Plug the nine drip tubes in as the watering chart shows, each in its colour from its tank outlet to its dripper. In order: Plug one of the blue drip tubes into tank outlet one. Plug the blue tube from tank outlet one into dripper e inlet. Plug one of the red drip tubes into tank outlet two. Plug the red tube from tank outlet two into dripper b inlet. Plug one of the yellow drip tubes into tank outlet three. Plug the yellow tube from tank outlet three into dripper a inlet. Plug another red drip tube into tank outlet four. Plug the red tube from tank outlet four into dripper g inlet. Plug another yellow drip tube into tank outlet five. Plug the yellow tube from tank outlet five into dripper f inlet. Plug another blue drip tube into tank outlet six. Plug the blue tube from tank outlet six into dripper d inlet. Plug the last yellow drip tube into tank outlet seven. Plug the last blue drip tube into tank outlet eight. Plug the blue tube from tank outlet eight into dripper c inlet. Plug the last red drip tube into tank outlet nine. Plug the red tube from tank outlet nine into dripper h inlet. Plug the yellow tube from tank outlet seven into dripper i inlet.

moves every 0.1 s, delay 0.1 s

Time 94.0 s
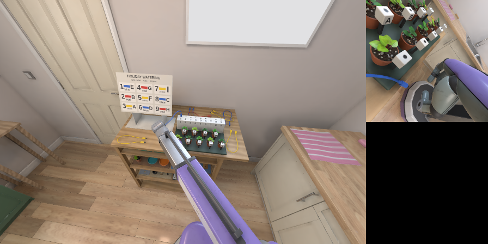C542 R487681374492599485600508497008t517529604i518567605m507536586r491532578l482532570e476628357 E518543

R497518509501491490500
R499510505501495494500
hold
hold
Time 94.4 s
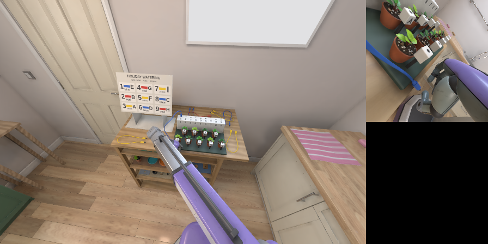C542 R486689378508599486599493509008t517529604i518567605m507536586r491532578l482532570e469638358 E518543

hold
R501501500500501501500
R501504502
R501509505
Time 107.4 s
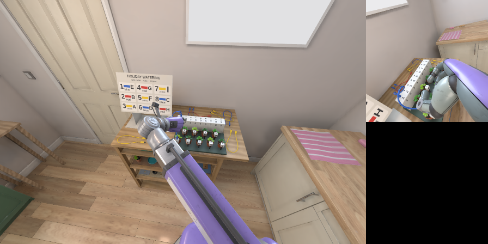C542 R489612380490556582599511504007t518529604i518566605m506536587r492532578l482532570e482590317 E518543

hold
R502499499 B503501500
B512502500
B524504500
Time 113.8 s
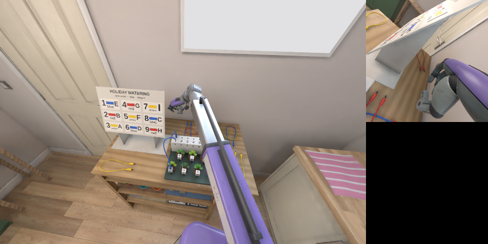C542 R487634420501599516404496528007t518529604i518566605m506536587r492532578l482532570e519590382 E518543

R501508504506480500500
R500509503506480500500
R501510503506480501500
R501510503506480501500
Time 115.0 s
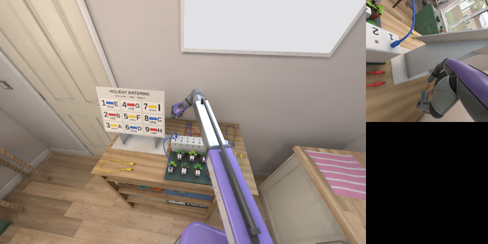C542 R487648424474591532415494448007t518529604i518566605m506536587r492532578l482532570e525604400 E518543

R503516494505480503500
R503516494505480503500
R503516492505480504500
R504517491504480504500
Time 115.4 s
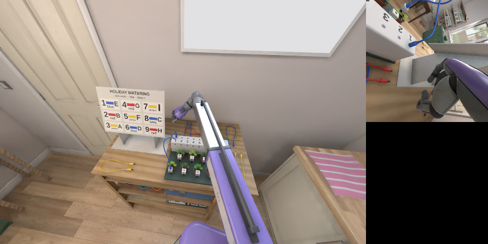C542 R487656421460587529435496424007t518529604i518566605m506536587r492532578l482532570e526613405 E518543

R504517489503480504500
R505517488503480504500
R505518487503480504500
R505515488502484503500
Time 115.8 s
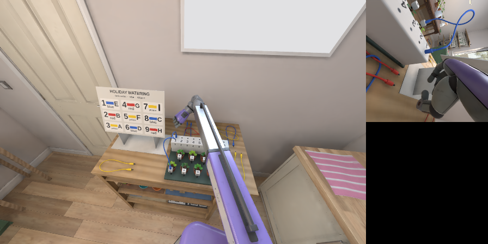C542 R488663417448583520459497409007t518529604i518566605m506536587r492532578l482532570e526620408 E518543

R504511489501487502500
R503506493
hold
hold
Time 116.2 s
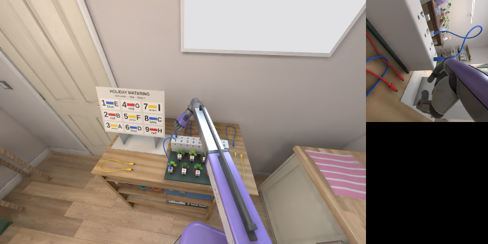C542 R489667414445582515470497405007t518529604i518566605m506536587r492532578l482532570e526624409 E518543

hold
hold
R500498498
hold
hold
R501498498
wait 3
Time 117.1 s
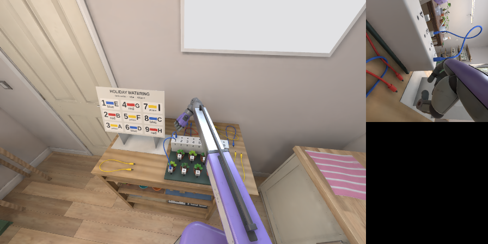C542 R489666414445582515470497405007t518529604i518566605m506536587r492532578l482532570e526623409 E518543

R499515501500501500500
R497532503500502500500
R496543504500503500500
R496541504500503501500
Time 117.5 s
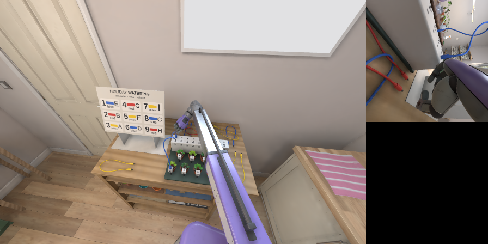C542 R488677415445582516468497405007t518529604i518566605m506536587r492532578l482532570e525633410 E518543

R498525502
R500509500500501500500
R501500499
hold
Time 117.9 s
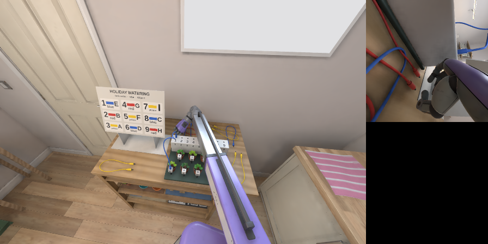C542 R487684416445582517466496406007t518529604i518566605m506536587r492532578l482532570e525639410 E518543

hold
R502510499
R504520499501499500500
R504524500
R503519500
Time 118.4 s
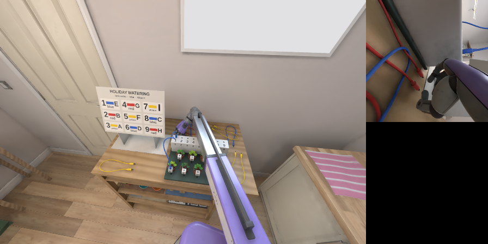C542 R488689416445582517466497406007t518529604i518566605m506536587r492532578l482532570e526644410 E518543

R501515500
R501512500
R500507499
hold
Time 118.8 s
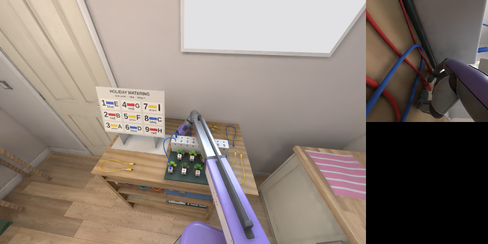C542 R489695417445582517467497406006t517530603i518566605m506536587r492532578l482532570e526648411 E518543

hold
Rt500503501i500498501
Rt500504501i500496500
hold
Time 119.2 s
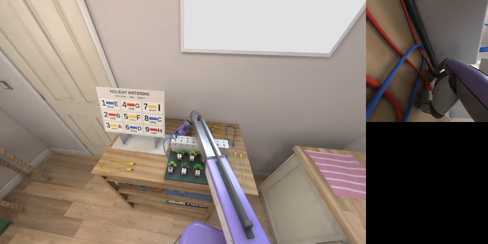C542 R488695417445582517467497406004t516532604i518565604m506536587r492532578l482532570e526648411 E518543

Rt501503500i501496500
hold
Rt501502500i501496500
Rt501502500
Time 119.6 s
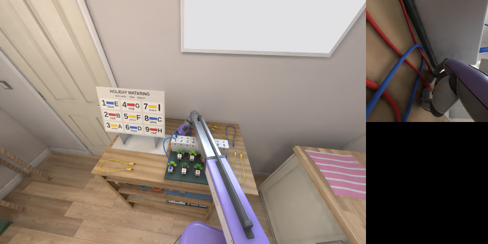C542 R488695417445582517467497406001t517534604i518564604m506536587r492532578l482532570e526648411 E518543

Rt501502500i501496499
Rt500502500i500495499
Rt500502500
Rt501499500i500500501
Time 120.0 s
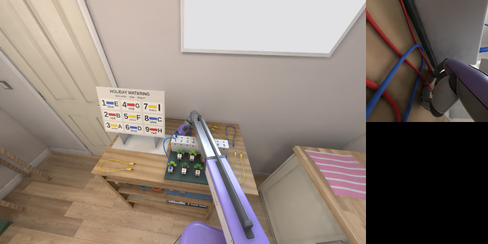C542 R488695417445582517467497406000t517536604i518562604m506536587r492532578l482532570e526648411 E518543

Rt501506496i501492496m500499498r500499497l501500499
Rt502514491i503485491m500498496r500499496l501499496
Rt503519487i505480486m500498496r500499496l502499496
R502499500t503518489i504482488m500498496r500499496l502499496
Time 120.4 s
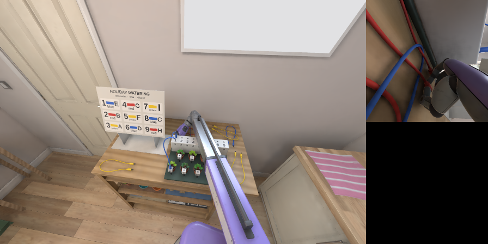C542 R488695417445582517467497406000t517538602i519560603m506534583r492531575l482531567e526649411 E518543

R502495500t503519488i503482488m500498496r500499496l502500496
R501487500i504482488m500499496r500499496l501499496
R500477499t502516490i503485491m500499496r500499496l501499496
R500470499500500500500t502511493i502489494m501499496r500499496l500499496
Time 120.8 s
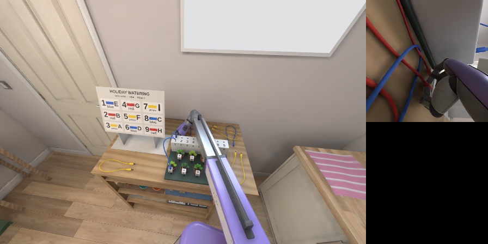C542 R489692417445582517467497406000t517538603i519559603m506533579r492530572l484530562e526647411 E518543

R501465499t501508495i501492496m501499496r500499496
R502460499499503498500m500499496r500499496l500500498
R504453501498509496500m500499496r500500496l501501498
R506451502497514494500
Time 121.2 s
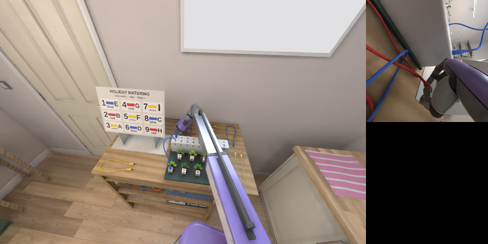C542 R489678417447583518464497407000t517538604i519560604m507531574r492528567l483530558e526635410 E518543

R508453504497517493500m500500498r500500496l500501499
R508455504497518493500t501511493i502489494m500501498
R508456504496518494500t502513492i503487492
R508456504496519495500t502515490i503486490m500501498
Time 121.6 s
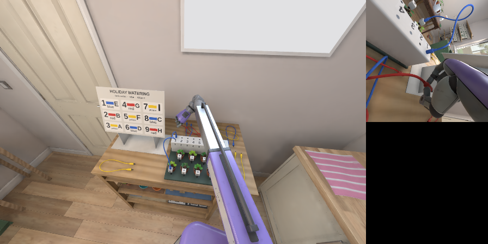C542 R493658419462589525441497420000t517538603i519559604m507532571r492529564l483531556e529613406 E518543

R508456505496519496500t503517488i504484489
R508457504496519497500t503519487i504483488
R509457504496519498500t503520486i504482487
R509457505496519498500
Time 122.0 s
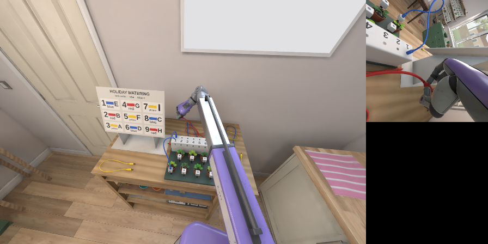C542 R496641422473592528422496438000t517538603i519559603m507532570r492528564l483531556e532598403 E518543

R509457505495519499500
R508458504496519500500
R508460504497520501500
R508463503499520502500
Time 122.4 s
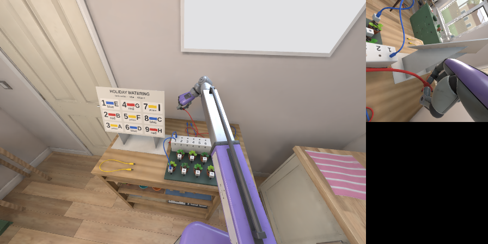C542 R499625424482594529408494461000t517538603i519559603m507532570r492528564l483531556e535584399 E518543

R507467503500519503500
R507467502501519504500
R507467503501519504500
R508465503500519505500t503516489i503485490l501500500
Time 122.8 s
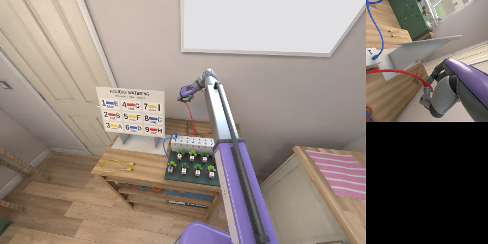C542 R502612426486593533401489487000t517538603i519559603m507532570r492528564l483531556e538574392 E518543

R509463504498519506500t502513491i502488493
R509460504496518507500t501508495i501492496m500500499r500500498
R510457505494517507500
R510455505491516507500t503510494i497490494
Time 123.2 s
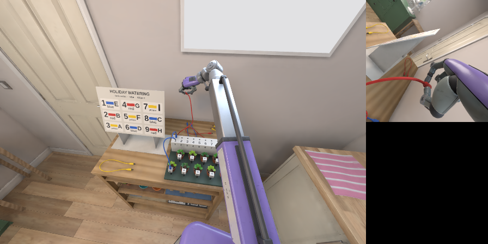C542 R505599428486594532402482509000t517538603i522560604m507532569r492528564l483531556e541566389 E518543

R511454506489515506500t503513492i501488492m500500501
R510459506489512505500t503515490i503486490l500500501
R508466505490509504500t503517489i502484489
R505477502492506503500t504519487i503483488
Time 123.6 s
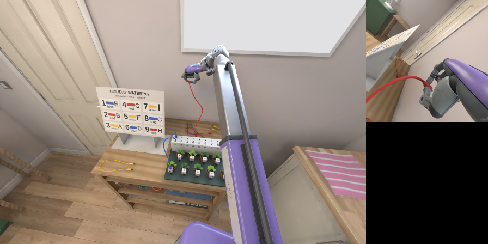C542 R509581431483597520408478532000t517538603i519559603m507532570r492528563l483531556e545549392 E518543

R503488500t504520486i504482487
Rt504518488i504484489
Rt503514491i503488492m500500499l501500500
Rt502510494i502492496l501500499
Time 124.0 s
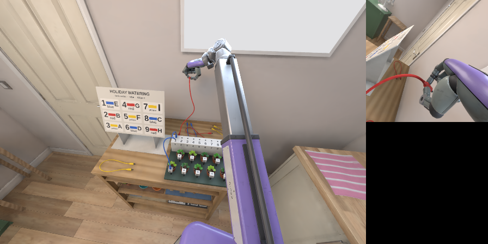C542 R509579431483597517409478535000t518538603i519559603m507532570r492528563l483531556e545546393 E518543

Rt501509494i501493496l501500500
hold
Rl500500501
hold
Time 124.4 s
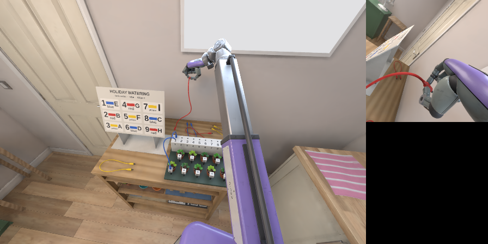C542 R509579431483597517409478535000t518537603i519559604m507532569r493528563l483531555e545547393 E518543

hold
hold
hold
hold
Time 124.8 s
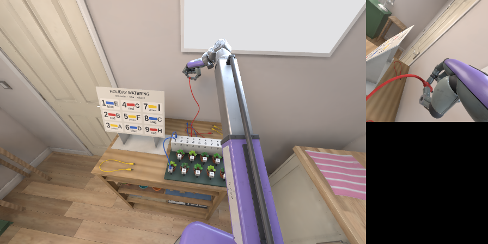C542 R509579431483597517409478535000t518537603i519559604m507532569r493528563l483531556e545547393 E518543

hold
hold
hold
hold
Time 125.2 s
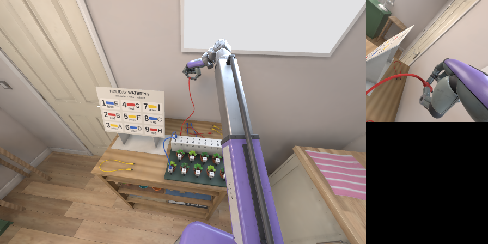C542 R509579431483597517409478535000t518537603i519559604m507532569r493528563l483531556e545547393 E518543

hold
hold
hold
hold
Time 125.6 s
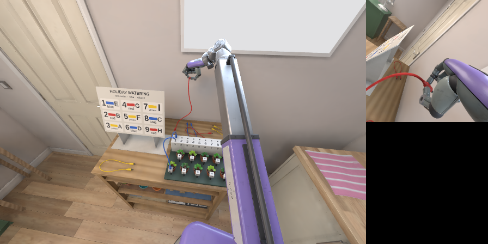C542 R509579431483597517409478535000t518537603i519559604m507532569r493528563l483531556e545547393 E518543

hold
hold
hold
hold
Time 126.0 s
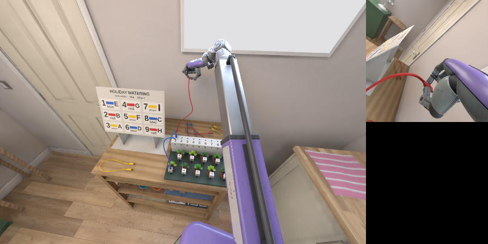C542 R509579431483597517409478535000t518537603i519559604m507532569r493528563l483531556e545547393 E518543

hold
hold
hold
hold
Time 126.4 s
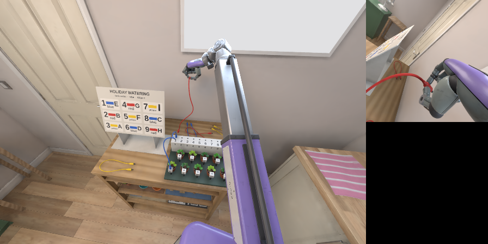C542 R509579431483597517409478535000t518537603i519559604m507532569r493528563l483531556e545547393 E518543

hold
hold
hold
hold
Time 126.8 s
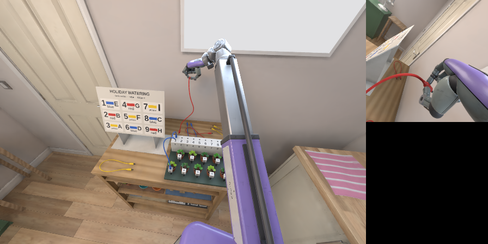C542 R509579431483597517409478535000t518537603i519559604m507532569r493528563l483531556e545547393 E518543

hold
hold
R507493493499503501500
R514487487498507503500
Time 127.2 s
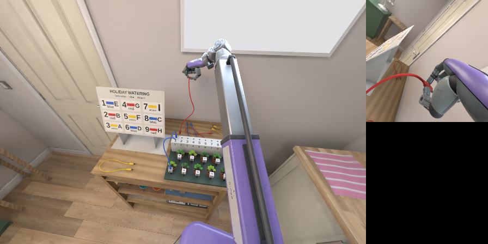C542 R509579431483597517409478535000t518537603i519559604m507532569r493528563l483531556e545547393 E518543

R518483483497509504500
R518482482497509504500
R518482482496509504500
R521480481496510504500
